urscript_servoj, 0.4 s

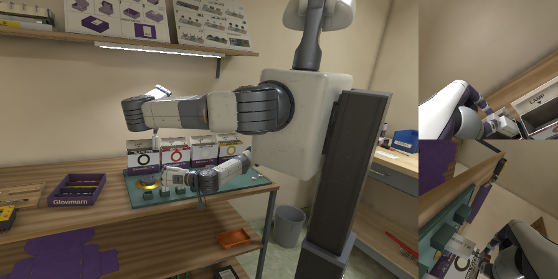R joints 35 4 -91 91 -47 -75 8, 499 108 108, 90 -40 -19, 41 91 1, 4, tips 15 33 124, 16 60 126, 7 45 63, -10 43 56, -22 42 51. L joints 79 14 -81 68 52 -57 39, 719 -10 234, 10 -3 -99, -93 35 -11, 0, tips 14 -36 124, 16 -57 125, 7 -45 63, -10 -42 56, -22 -42 51. Torso joints 790. Camera -190 697 564, 60 -74 -31, -76 -64 7
servoj([0.6152, 0.0719, -1.5837, 1.5877, -0.8191, -1.3091, 0.1436]) # right
rq_move(244) # right
set_thumb([0.015, 0.033, 0.124]) # right
set_index([0.016, 0.060, 0.126]) # right
set_middle([0.007, 0.045, 0.063]) # right
set_ring([-0.010, 0.043, 0.056]) # right
set_little([-0.022, 0.042, 0.051]) # right
servoj([1.3762, 0.2499, -1.4054, 1.1898, 0.9015, -0.9884, 0.6842]) # left
rq_move(254) # left
set_thumb([0.014, -0.036, 0.124]) # left
set_index([0.016, -0.057, 0.125]) # left
set_middle([0.007, -0.045, 0.063]) # left
set_ring([-0.010, -0.042, 0.056]) # left
set_little([-0.022, -0.042, 0.051]) # left
set_torso([0.790])

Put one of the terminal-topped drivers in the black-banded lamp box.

servoj([0.6150, 0.0704, -1.5835, 1.5863, -0.8184, -1.3095, 0.1431]) # right
rq_move(255) # right
set_thumb([0.016, 0.048, 0.120]) # right
set_index([0.018, 0.045, 0.121]) # right
set_little([-0.021, 0.041, 0.051]) # right
servoj([1.3148, 0.2375, -1.4476, 1.1471, 0.8535, -0.9045, 0.7083]) # left
set_thumb([0.016, -0.051, 0.119]) # left
set_index([0.018, -0.043, 0.120]) # left
set_middle([0.007, -0.044, 0.064]) # left
set_ring([-0.010, -0.041, 0.057]) # left
set_little([-0.021, -0.041, 0.052]) # left
set_torso([0.789])
